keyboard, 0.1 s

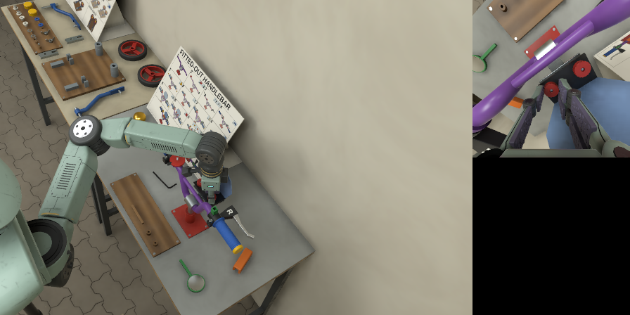R 76 1100 718, 10 99 7, 4 -7 100, 26. Base. Camera 1263, 11 78 62, 99 -14 0

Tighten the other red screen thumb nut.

> z14
